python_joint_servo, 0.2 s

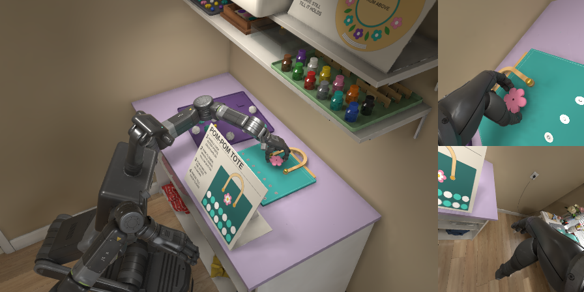R joints 58 111 17 123 119 -94 37, 320 -346 1043, 0 0 -100, 100 0 0, 96, tips 15 -12 123, 21 106 124, 4 106 125, -13 107 122, -28 104 102. L joints 116 46 -85 91 65 -80 58, 667 259 854, 1 0 -100, -98 -22 -1, 59, tips 14 -10 124, 23 -84 125, 6 -84 125, -10 -41 61, -21 -41 55. Torso joints 100. Base. Camera 514 -955 2060, -6 73 -68, 100 6 -3
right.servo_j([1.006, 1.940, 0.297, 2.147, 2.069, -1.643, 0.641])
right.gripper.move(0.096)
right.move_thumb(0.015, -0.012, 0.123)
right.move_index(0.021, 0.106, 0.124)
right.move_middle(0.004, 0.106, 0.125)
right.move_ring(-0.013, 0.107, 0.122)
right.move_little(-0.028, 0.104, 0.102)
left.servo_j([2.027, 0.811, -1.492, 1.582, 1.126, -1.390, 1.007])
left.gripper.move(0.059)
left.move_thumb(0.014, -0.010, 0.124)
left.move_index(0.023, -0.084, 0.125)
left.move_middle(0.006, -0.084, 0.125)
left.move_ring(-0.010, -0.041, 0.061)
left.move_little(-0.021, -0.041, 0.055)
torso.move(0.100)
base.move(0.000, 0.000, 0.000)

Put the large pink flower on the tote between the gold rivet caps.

left.servo_j([2.024, 0.812, -1.500, 1.601, 1.100, -1.399, 1.038])
left.gripper.move(0.044)
left.move_thumb(0.014, -0.014, 0.124)
left.move_index(0.023, -0.082, 0.125)
left.move_middle(0.006, -0.083, 0.125)
